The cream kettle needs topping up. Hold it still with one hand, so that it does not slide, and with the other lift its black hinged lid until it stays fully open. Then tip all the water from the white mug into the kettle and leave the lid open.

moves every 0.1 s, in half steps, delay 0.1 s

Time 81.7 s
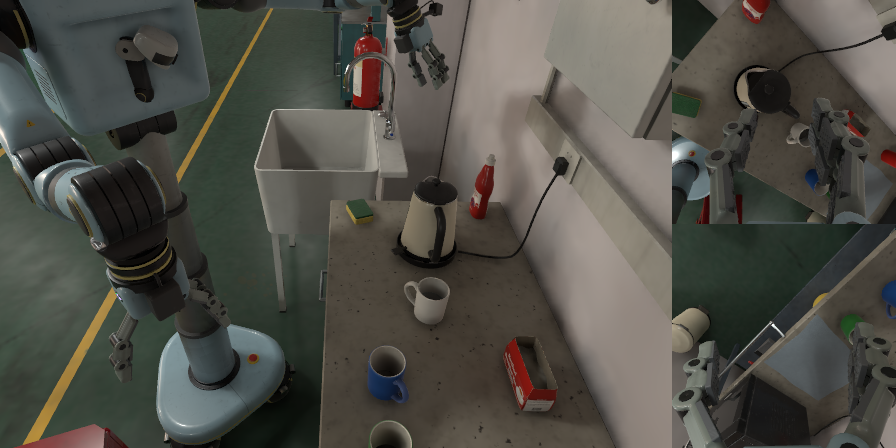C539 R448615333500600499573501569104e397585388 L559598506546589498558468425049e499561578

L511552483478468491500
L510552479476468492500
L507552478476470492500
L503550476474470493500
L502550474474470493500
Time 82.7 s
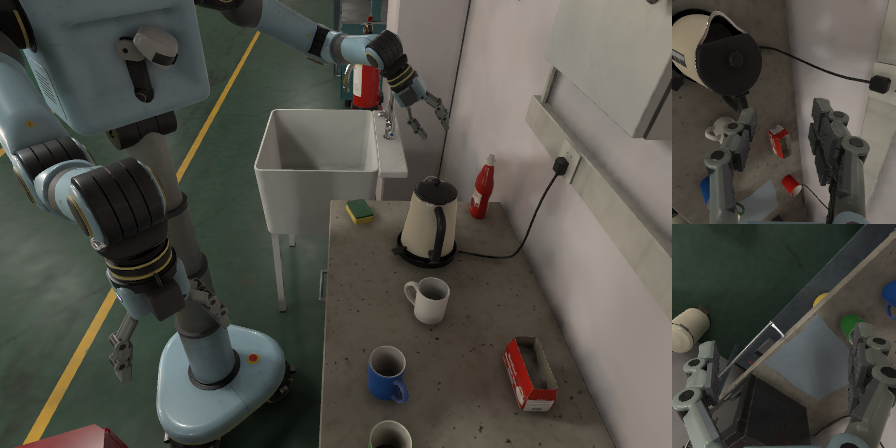C539 R448615333500600499573501569104e397586388 L562623494560579488578439485049e491593569

L493540472470472495500
L491540473469472496500
L492538475469472496500
L492536475471474497500
L492534475471474497500
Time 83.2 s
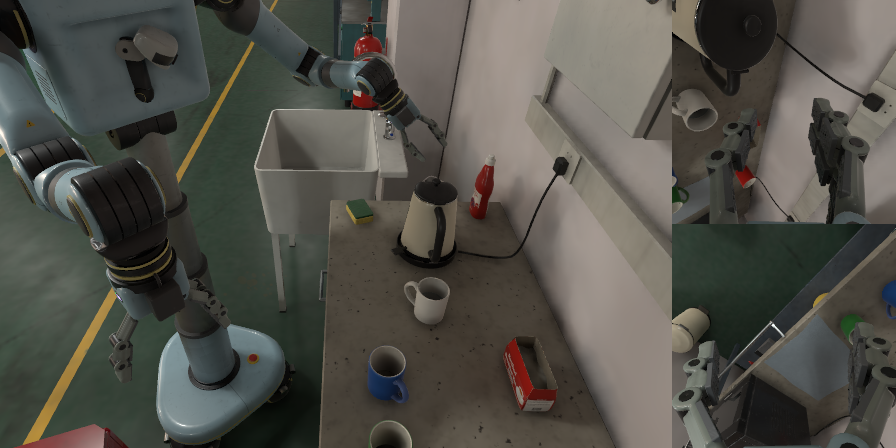C539 R448615333500600499573501569104e397586388 L560633488567573484575437520049e482606564

L490534476471472497500
L489534479471472497500
L489532479471472497500
L487532480470472498500
L487532480470472499500
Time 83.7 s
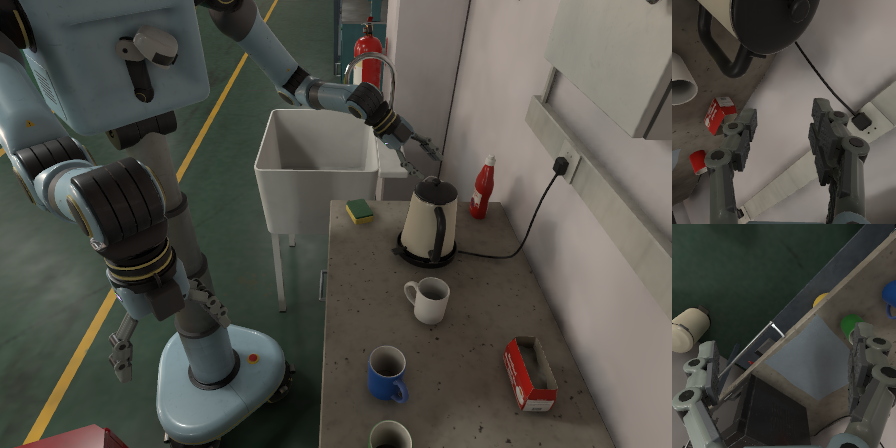C539 R448615333500600499573501569104e397586388 L558641482572567483564444552049e473617556

L488532481472472498500
L488532481472472498500
L485532480472470498500
L484532481472470498500
L484532481472470498500
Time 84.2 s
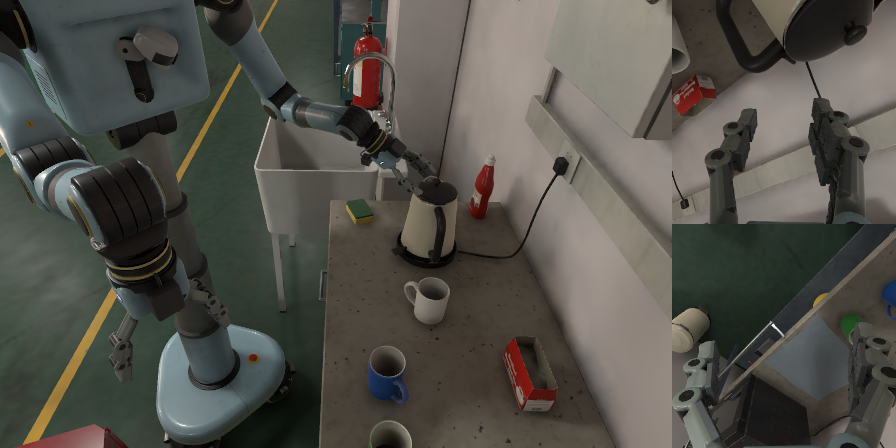C539 R448615333500600499573501569104e397586388 L555650477577562486547460579049e463625547

L484534481472472498500
L481534481472470498500
L480534479473470500500
L479536477471470501500
L479536477473472500500
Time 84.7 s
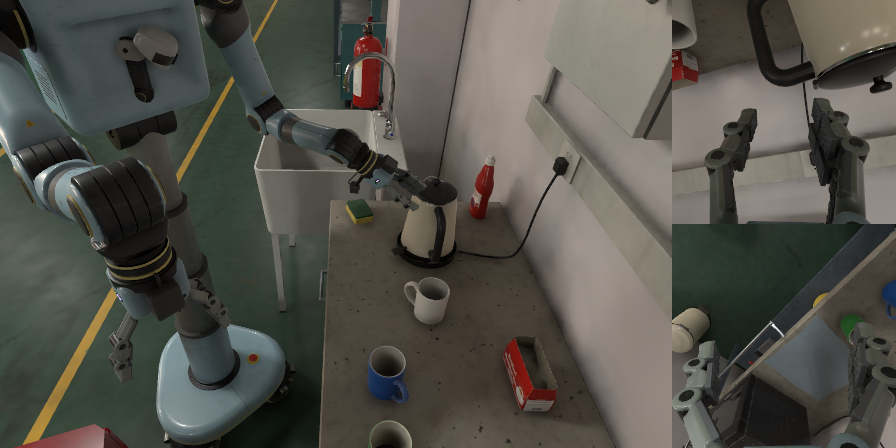C539 R448615333500600499573501569104e397586388 L551658472580559492524480595049e453630536

L479536477474472498500
L484530481479476498500
L490526485482482500500
L497516490489490501500
hold
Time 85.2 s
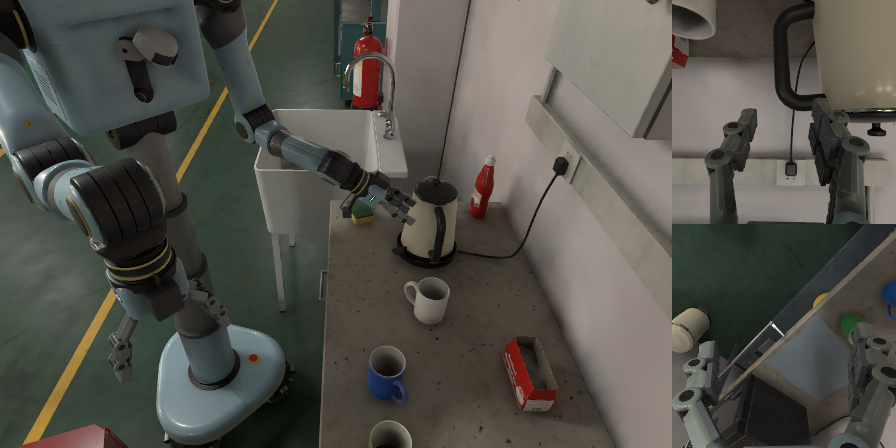C539 R448615333500600499573501569104e397586388 L548666467582558497504499600049e446632526

L500500500
hold
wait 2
L503502501
L514512502
L528526502
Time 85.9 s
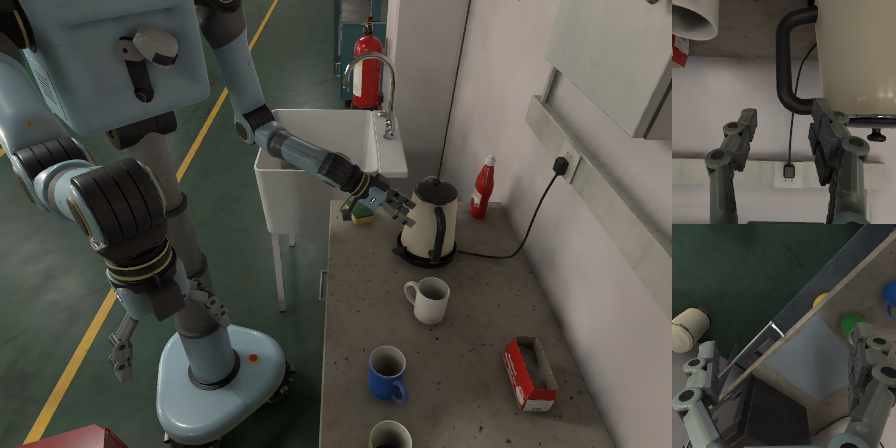C539 R448615333500600499573500569104e397586388 L548667467582558497503500600049e446632525

L545540500
L557550498
L563552497
L560548498
L554542499
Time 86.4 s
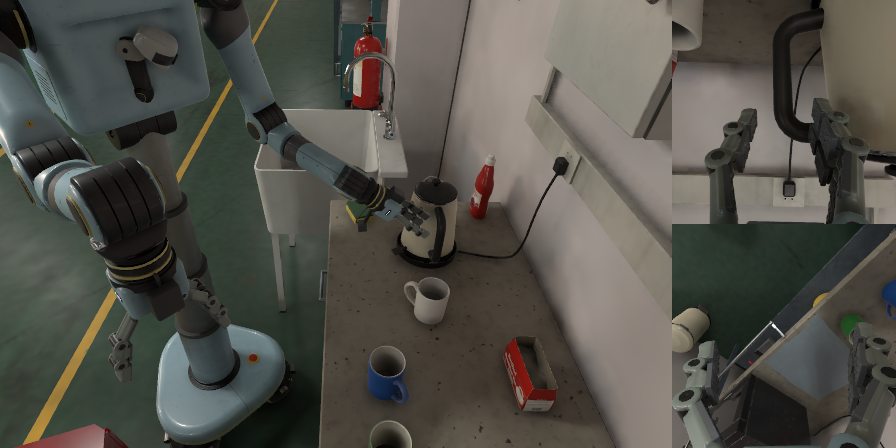C539 R448615333500600499573501569104e397586388 L559677466582557497503500600049e456629521

L549534500
L542526499
L530520498
L515512499
hold
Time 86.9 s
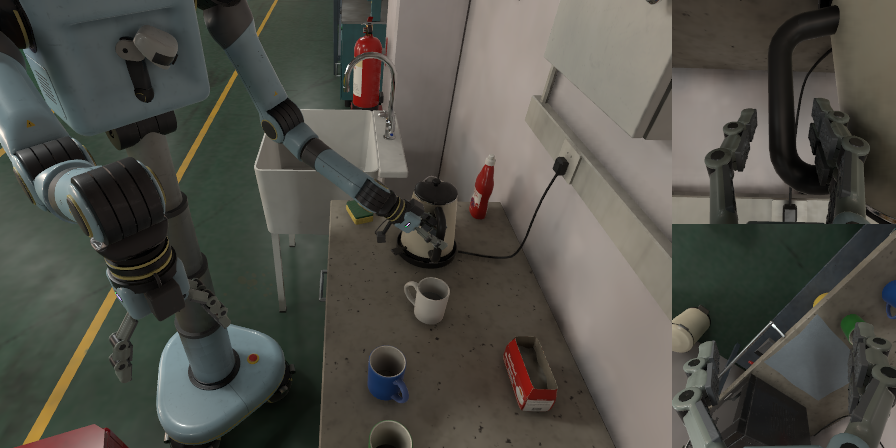C539 R448615333500600499573501569104e397586388 L571686466582557497504500600049e467625514

hold
L498498501500500500460
L500500500500500500460
L500500500500500500460
L500498500500500500465
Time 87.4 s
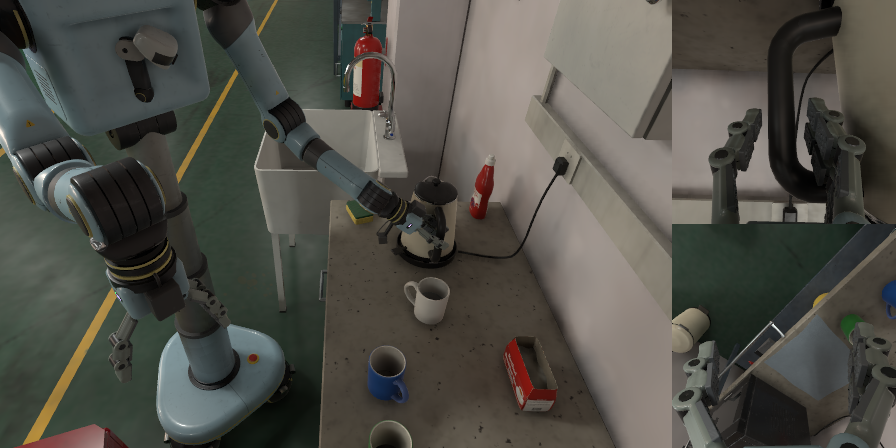C539 R448615333500600499573501569104e397586388 L572686466582558497504500600035e467624514

hold
L499498503
L499496503
L499484503
L499472503
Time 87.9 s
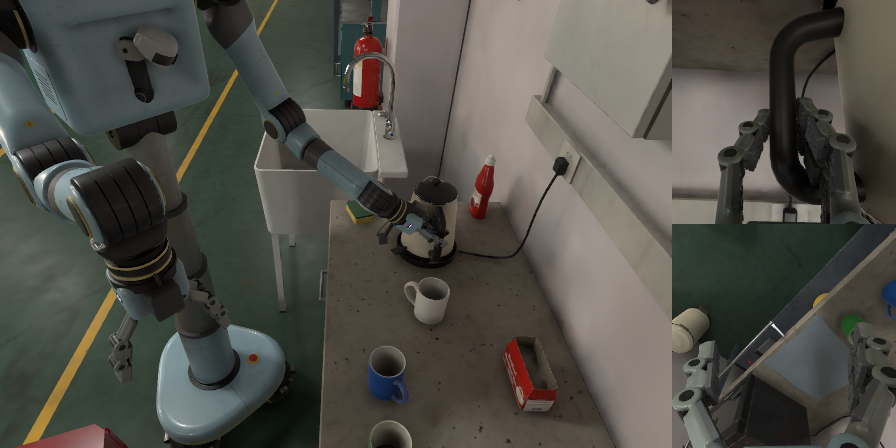C539 R448615333500600499573501569104e397586388 L572687466582558497504501600021e467624514

L500458500
L499450498
R496498500 L499448498
L494452501
L496466500
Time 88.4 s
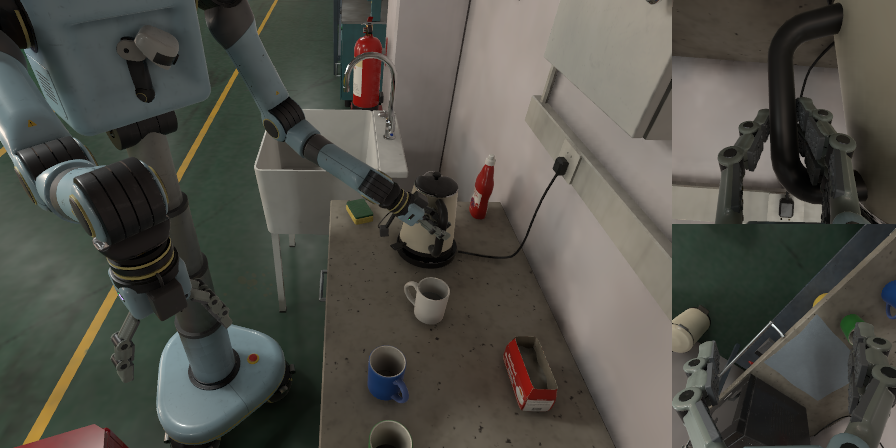C539 R449615333500600499573501569104e397585388 L572679466581558495504504600020e466625518

hold
hold
hold
hold
hold
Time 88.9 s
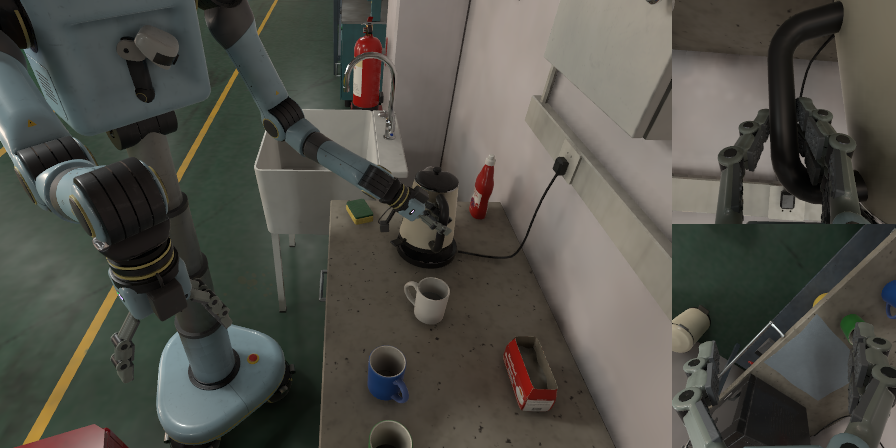C539 R449615333500600499573501569104e397585388 L572676466582558495504504600020e466626519

hold
L495490503
hold
L495490503
hold
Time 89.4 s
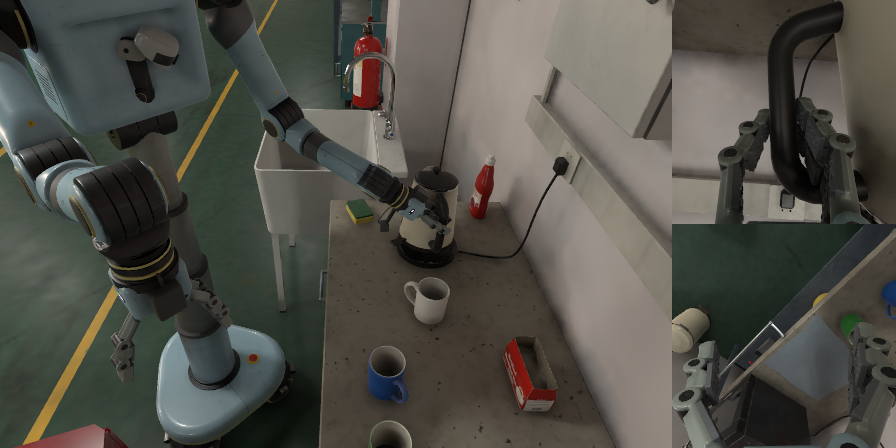C539 R449615333500600499573501569104e397585388 L572676466582558495504504600020e466626519

hold
hold
L491480491511506499500
L487470480512512501500
L481464463517520503500
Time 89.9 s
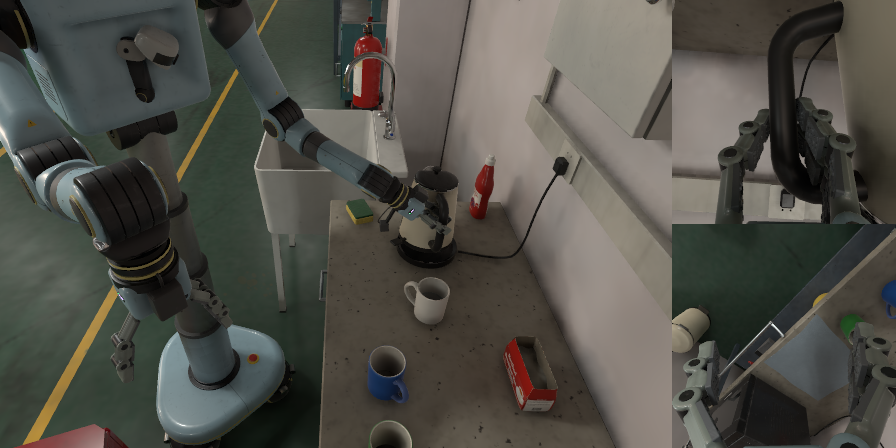C539 R449615333500600499573501569104e397585388 L571675465582558494505504600020e466626519

L474470450519526502500
L467470436518532500500
L464470429516536501500
L459468424517538498500
L457466421518540495500
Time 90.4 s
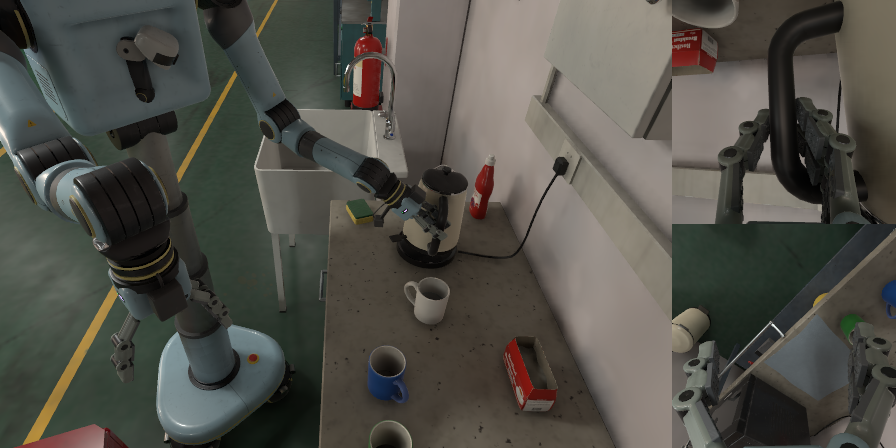C539 R449615333500600499573501569104e397585388 L566669452577560480527497596020e463626517

L454466418517540494500
L453464416516540492500
L450464416515540490500
L447462415514540488500
L445462416514538488500
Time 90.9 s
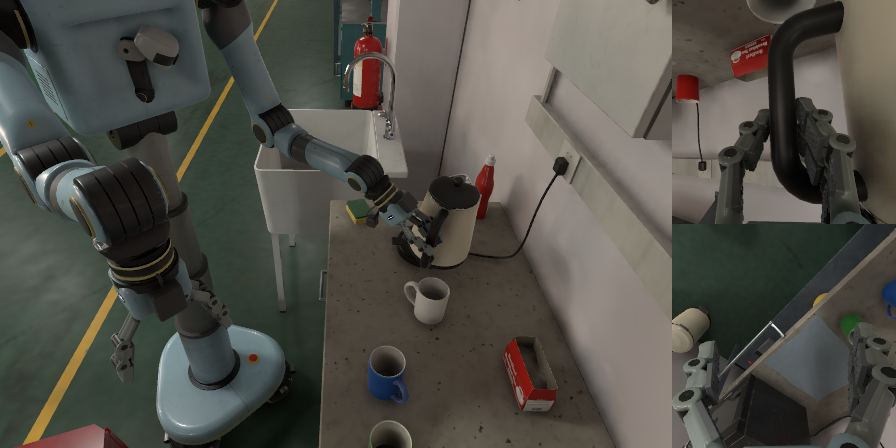C539 R449615333500600499573501569104e397585388 L555663431568561459557490581020e460627511

L444466416514538488500
L444468416512540489500
L445470418512540487500
L446472420511540486500
L446474422510540484500
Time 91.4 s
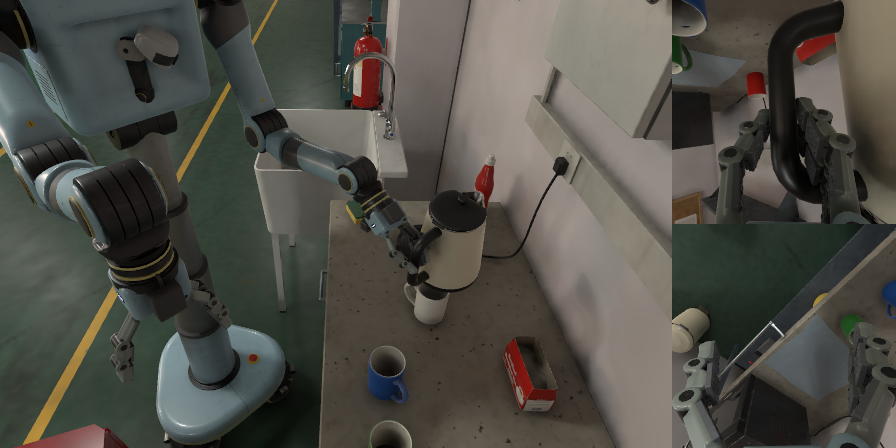C539 R449615333500600499573501569104e397585388 L542657410554561442580483557020e457625501

L446476425510540484500
L445478427508538485500
L447478431507538483500
R499498503499500498460 L447478431504540482500
R517496503498502492460 L446478433503540480500
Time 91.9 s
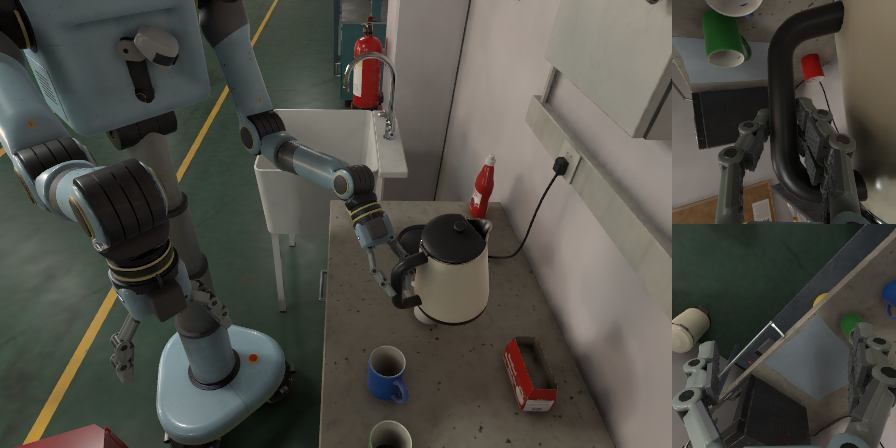C539 R449615333500600499573501569104e397585388 L530654391536561429593476527020e456621491

R537492501497506486460 L445478436502538481500
R558488504494510479465 L441478438502538481500
R573484506493512472500 L442480440501540484500
R583482513493514470500 L439480442499540485500
R585478517495514469500 L438482444497540486500
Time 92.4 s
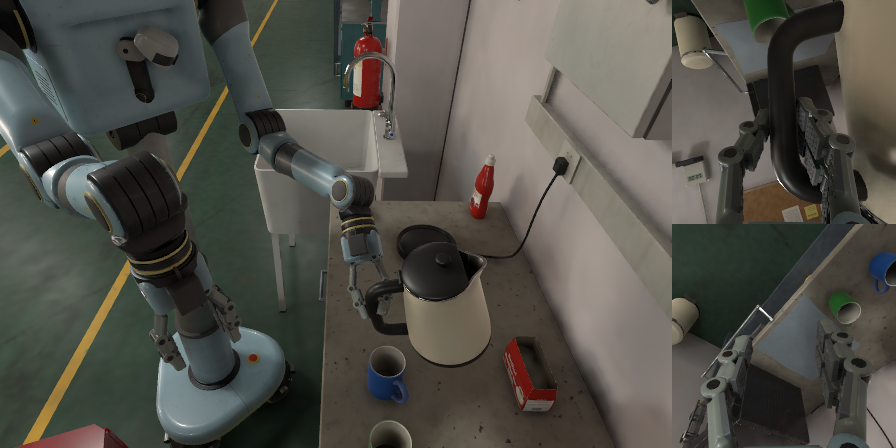C539 R460614333513599496576493565057e400584390 L516652374514560421595469494020e458615482

R586476523497514468500 L431482445497538486500
R584472524497514468500 L430480446497538486500
R581472526497514468500 L427482450494538485500
R577474523497514468500 L428482452494538485500
R574474521499514467500 L432486456492534484500
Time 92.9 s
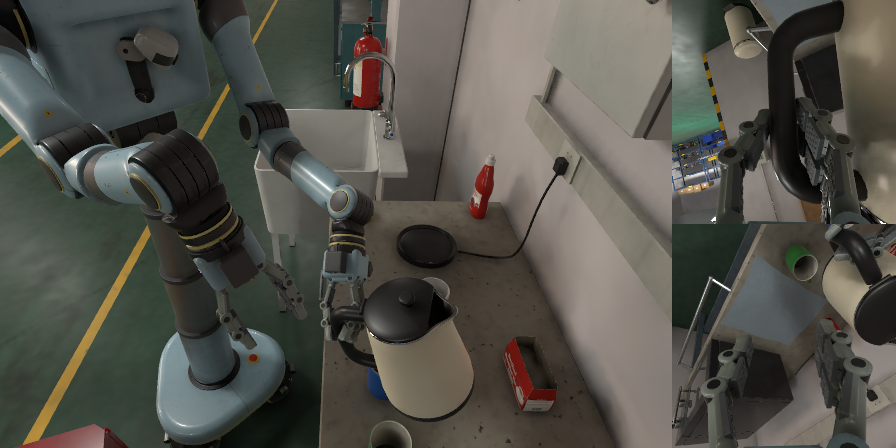C539 R481609338537592490579475556057e405583394 L500650361489559420586466463020e461606471

R568474519500512469500 L441484460492526484500
R555480515501510475500 L455486469490518485500
R542488512500508482500 L468486478493514486500
R522494509499504489500 L486488489
R507496505 L495490496492502488500
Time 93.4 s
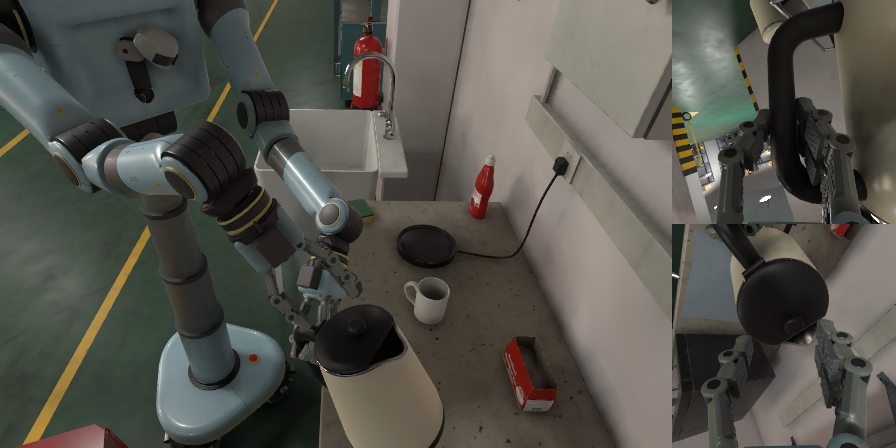C539 R497604341555582485577457548057e408583398 L487649352474559423575462446020e463595463

hold
L500492500489500488500
hold
hold
L500492500493500490500
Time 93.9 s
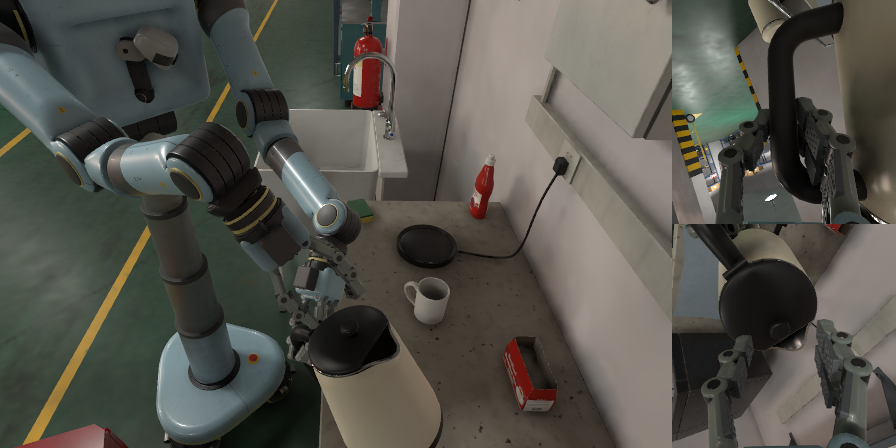C539 R499604341557581485576456548057e408583399 L486649351475558422573459446020e462595463

L500492500489500488500
hold
R495494507
L501492502493500490500
hold
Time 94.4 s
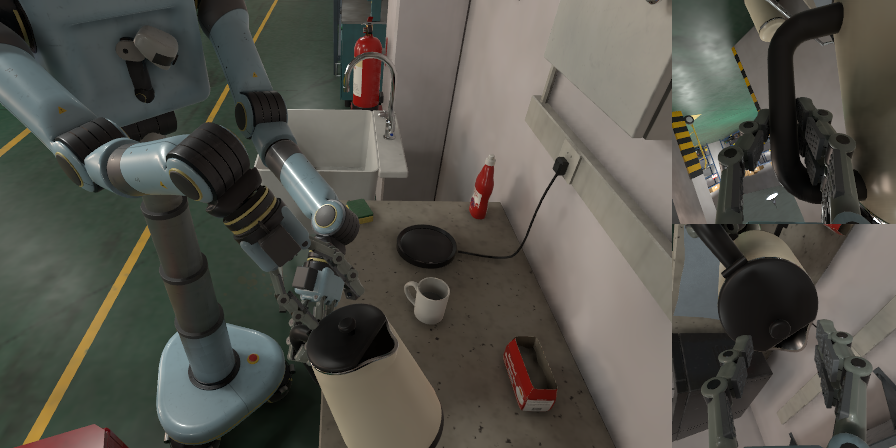C539 R498604341557581485576456548057e408583399 L486649351476557421573457446020e462597463

hold
R496496505
hold
R497498504
R502504499504496500500
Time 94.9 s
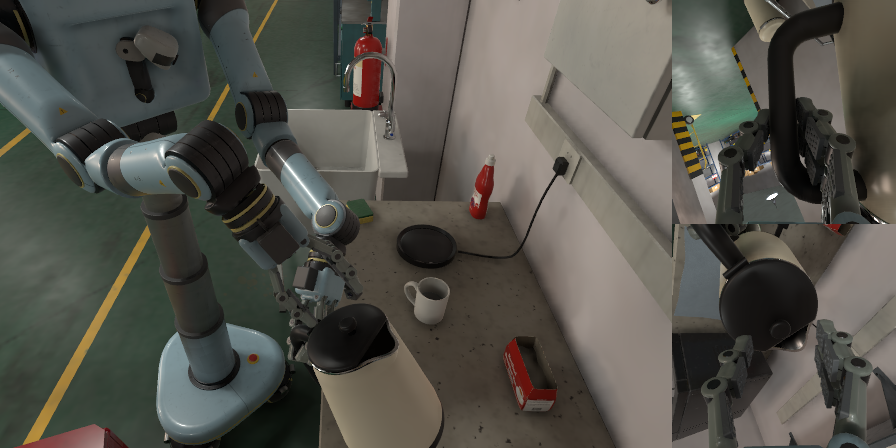C539 R498604342557581485576456548057e408584399 L486649351476557421573457447020e462597463

R505510493509492500500
R512522487512492501500
R517530489512492501500 L500492500492500488500
R518530495
R513522500503498501500
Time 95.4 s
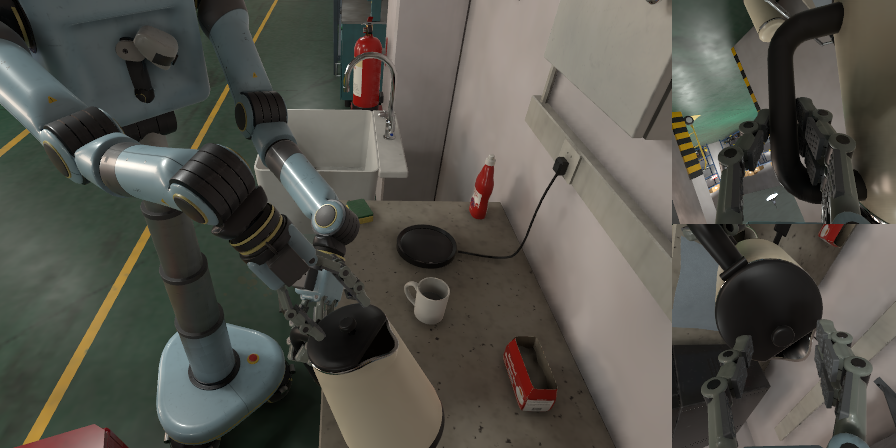C539 R501609339557582494574453549057e408575394 L486649351476557421572456447020e462597464

R506512504
hold
hold
R497496504499500498460
R497496504500500500460
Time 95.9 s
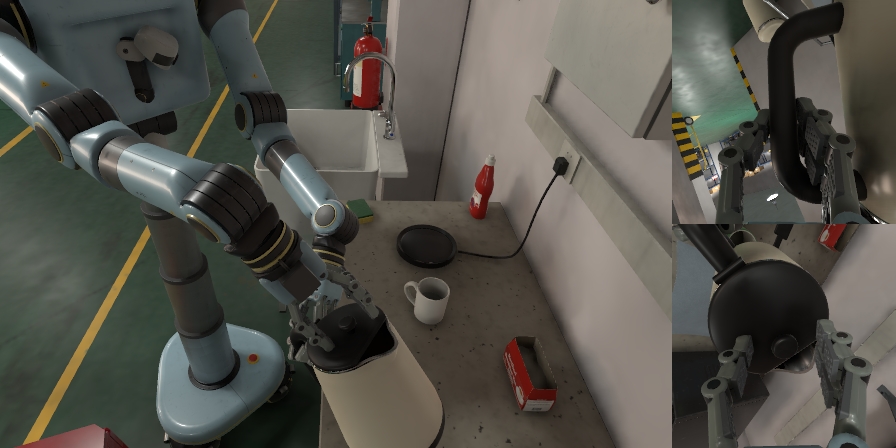C539 R503612339556583496573453549057e409569392 L486649351476556421572456447020e461597464

R498496505500500500460
R497496504500500500460
R496498505500500500466 L498492501
hold
hold
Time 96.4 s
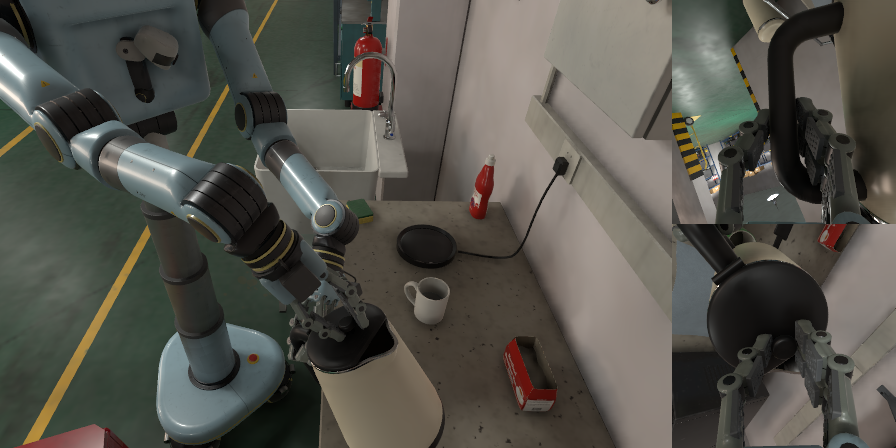C539 R503612339556583496573453549021e409569392 L486649351476556421572456447020e461597464

hold
R497496504499500498500
R497494504495500494500
R494490505492502488500
R491486509489502483500
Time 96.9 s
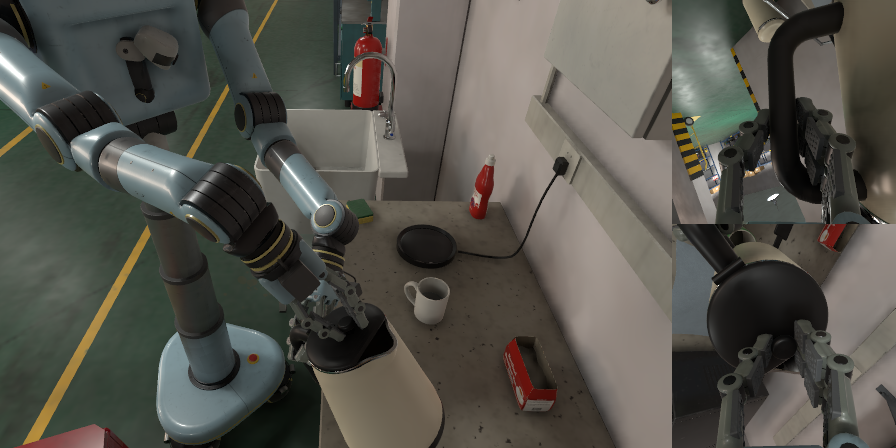C539 R503612339557582495573452549020e409571393 L486649351477556421572455447020e461597464

R488484511488502481500
R488484511487500480500
R486482512486500478500
R484480513485500474500
R479480515481502472500
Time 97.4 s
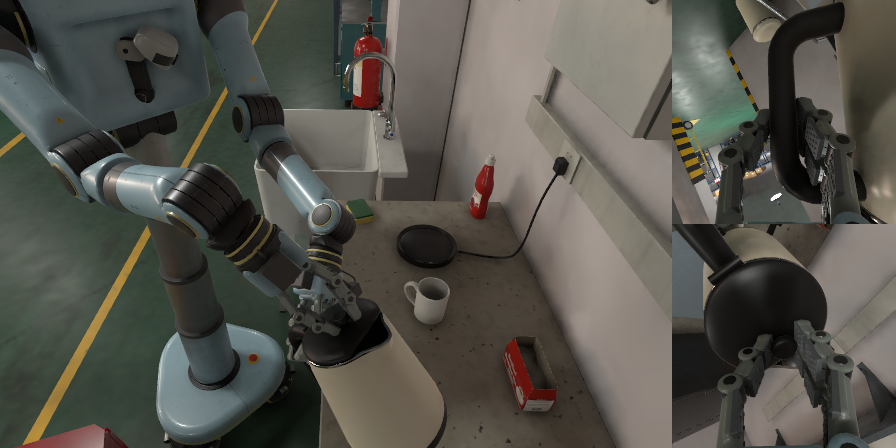C539 R501610340568572486566447554020e404590399 L486648351478555419571452448020e460599465

R478482514478502471500
R475484517476502472500
R475486517476502472500
R475488517476502472500
R475490517476502472500
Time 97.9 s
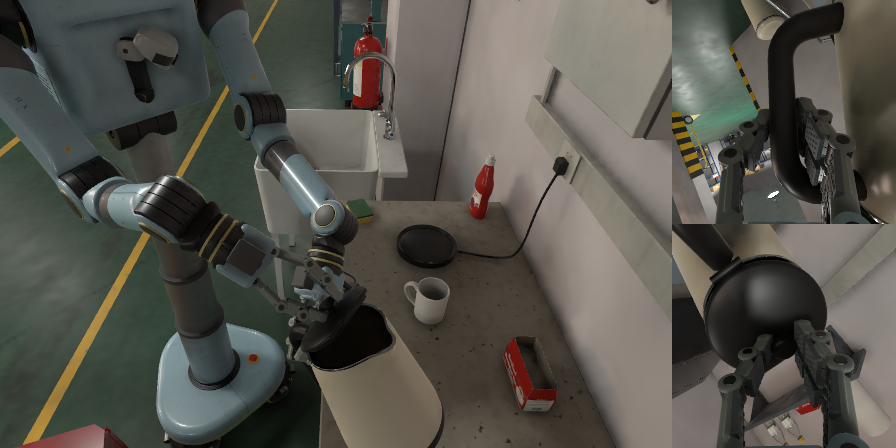C539 R496606344585547474551441563020e394608410 L486648351476555420572455447020e461598464

R473492518476502472500
R472494521476502472500
R472496521476504472500
R474498520477504473500
R474502520477504473500
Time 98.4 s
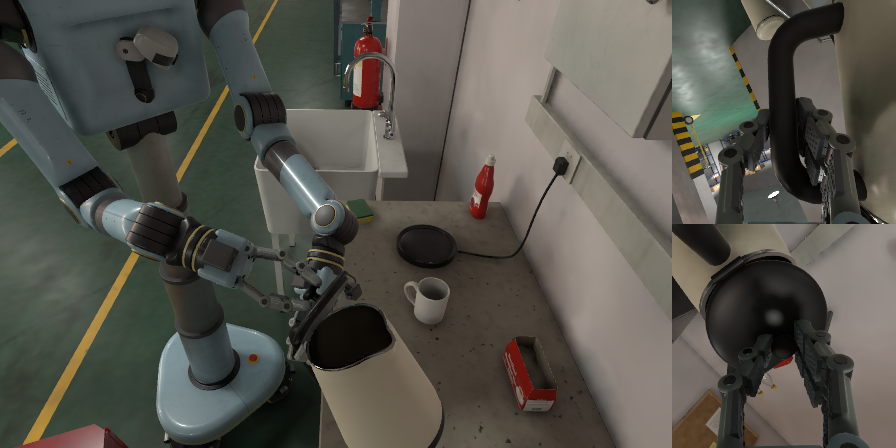C539 R491605347593516467536443573020e384620421 L486649351476555420572455447020e461598464

R474504520477502473500
R476508519477502473500
R478510518478502475500
R480512515481504481500
R486510512486504485500
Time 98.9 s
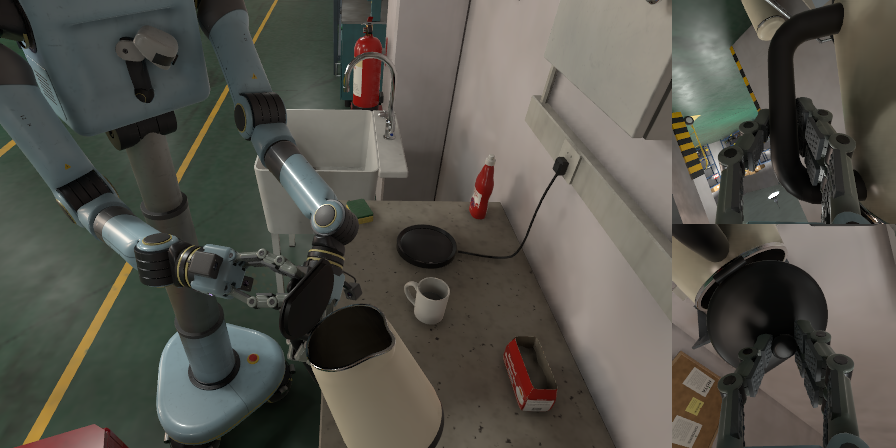C539 R485606352592484465523450583020e376625428 L486649351476555420572455447020e461598464

R488508508488502490536 L502490499495498491500
hold
hold
hold
hold
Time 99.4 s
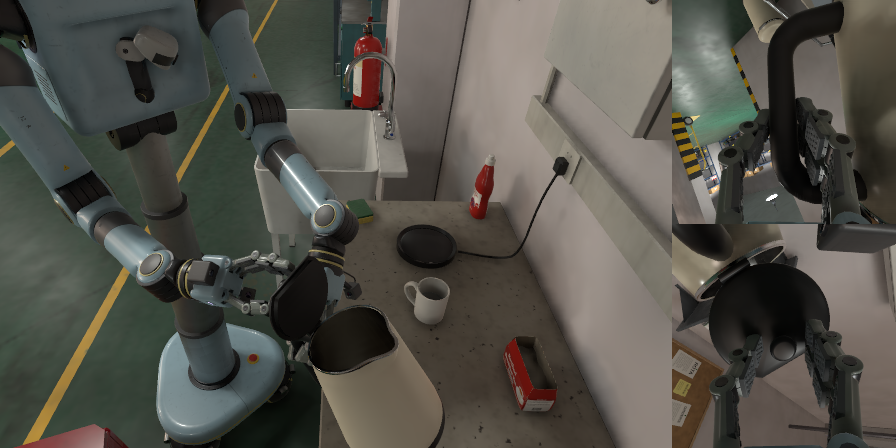C539 R483608353590473466520455587046e375626429 L486649351477557421573456447020e461597464

L501492502
R494498505
R477504512
R462508517
R454512519
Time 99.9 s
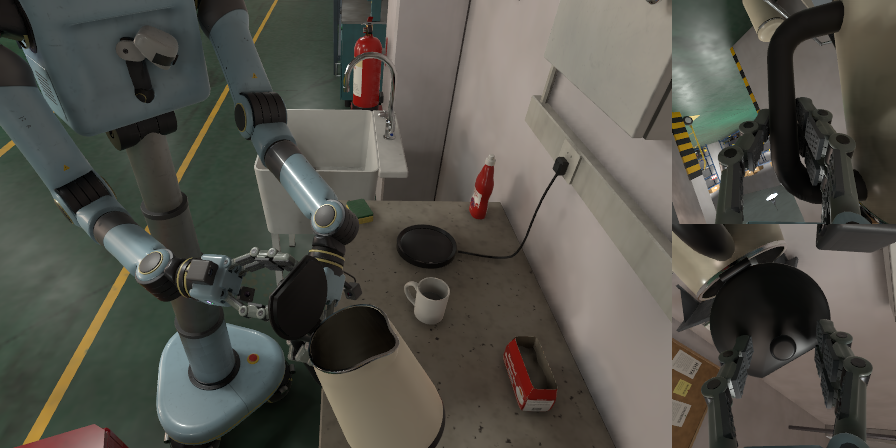C539 R482608353590474466520455587057e374627430 L486649351476556421573456447020e461597464

R460506518499500498500
R475504513
hold
hold
hold
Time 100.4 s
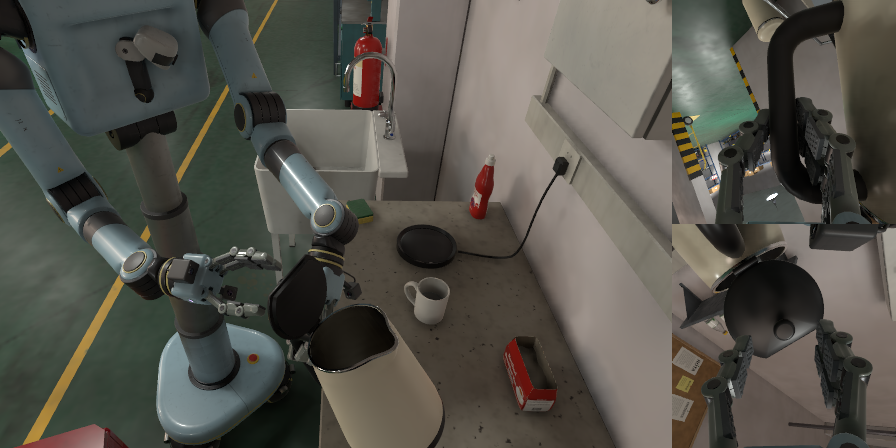C539 R475611356590473466520455587057e367629433 L486649351476556421572456447020e461597464

R494498501500500500540 L501492502
R481502498496500506540 L509492509495496494500
R467508492493498513540 L521492519497490499500
R461512486489496519538 L531494529500482504500
R462514479490496523500 L536494535500478509500
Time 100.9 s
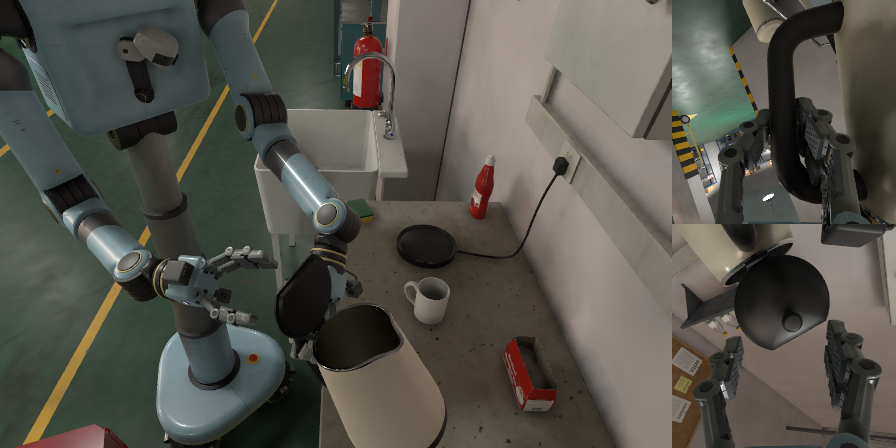C539 R472612355591476467521458588078e364630432 L488649352477557421575459449020e462599465

R466516477490498528500 L542494539499474512500
R469518480493498530500 L546494542500472513500
R471520483495500530500 L544494542500470513500
R472520485498502530500 L545496544500468513500
R469522489499504530500 L546496546500468513500
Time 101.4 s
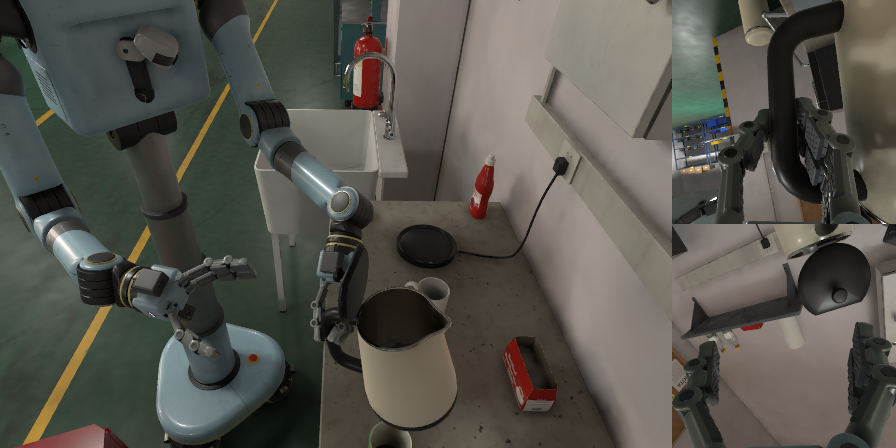C539 R465617350595496470528470591104e356630424 L498650362484558420591478466020e462606472

R469520489500504531500 L549496547499466512500
R468520490500506531500 L552498550500466509500
R467514488499510530500 L557500554500466509500
R466510486501512529500 L561500561497464508500
R465504484498512528500 L562500569498462505500
